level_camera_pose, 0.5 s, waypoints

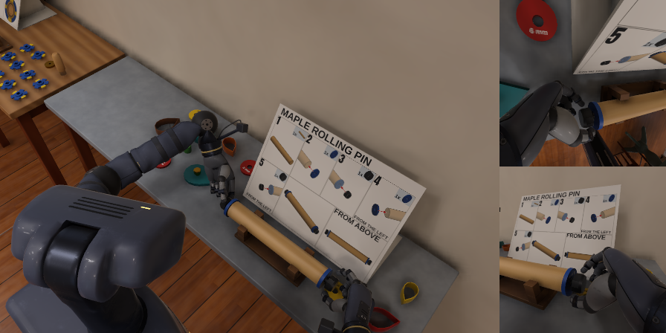R 202 934 427, -35 66 67, 62 -38 69, 29, tips 15 16 124, 15 77 126, 6 44 74, -10 40 66, -22 40 59. L -60 938 672, 9 30 -95, -28 -91 -31, 29, tips 15 -16 124, 15 -77 126, 6 -44 74, -10 -40 66, -21 -39 59. Base. Camera 1795, 0 76 65, 100 0 0
R550733357465566567562462569029t500500500i500500500m500500500r500500500l500500500 L485735418509530405472409469029t500500500i500500500m500500500r500500500l500500500 B500500500

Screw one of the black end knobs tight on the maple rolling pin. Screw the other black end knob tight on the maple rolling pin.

R551734357467564570561458567029t500499500i501500500 L485735418508527404474408472029m501500500l501500499
